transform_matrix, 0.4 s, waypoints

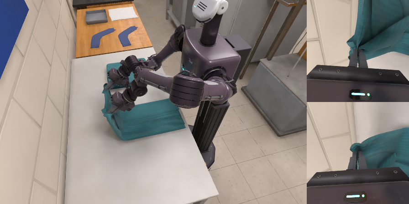R 562 -81 251, 74 0 -67, -67 0 -74, 4. L 564 95 250, 74 0 -67, -67 0 -74, 3. Base. Camera 488 688 987, -15 -63 -76, -97 25 -1
right matrix: 0.004 -0.673 0.740 0.562 -1.000 -0.004 0.002 -0.081 0.002 -0.740 -0.673 0.251; gripper: 0.004
left matrix: 0.000 -0.668 0.744 0.564 -1.000 -0.002 -0.001 0.095 0.002 -0.744 -0.668 0.250; gripper: 0.003
base: 0.000 0.000 0.000

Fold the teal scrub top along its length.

right matrix: 0.004 -0.669 0.743 0.593 -1.000 -0.003 0.002 -0.081 0.001 -0.743 -0.669 0.252; gripper: 0.002
left matrix: 0.000 -0.666 0.746 0.594 -1.000 0.000 -0.001 0.095 0.001 -0.746 -0.666 0.250; gripper: 0.001
base: -0.029 0.001 0.002
